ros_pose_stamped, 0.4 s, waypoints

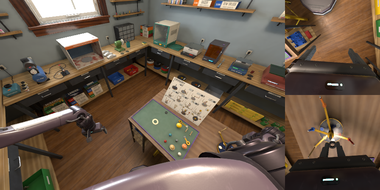R 120 -690 163, 0 0 -100, -55 84 0, 24. L 458 233 140, 0 0 -100, 0 100 0, 110. Base. Camera 130 -22 854, 64 -17 -75, -26 -97 0
right_pose: {position: {x: 0.1197, y: -0.6904, z: 0.1628}, orientation: {x: 0.286, y: -0.958, z: -0.001, w: 0.000}}
right_gripper: {position: 0.0241}
left_pose: {position: {x: 0.4582, y: 0.2330, z: 0.1397}, orientation: {x: 0.000, y: 1.000, z: 0.000, w: 0.000}}
left_gripper: {position: 0.1100}
base: {forward: 0.0000, left: 0.0000, turn_left: 0.000}

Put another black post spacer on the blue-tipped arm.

right_pose: {position: {x: 0.1134, y: -0.7021, z: 0.1480}, orientation: {x: 0.286, y: -0.958, z: -0.001, w: 0.000}}
right_gripper: {position: 0.0000}
left_pose: {position: {x: 0.4583, y: 0.2332, z: 0.1395}, orientation: {x: 0.000, y: 1.000, z: 0.000, w: 0.000}}
base: {forward: -0.0001, left: 0.0000, turn_left: 0.000}
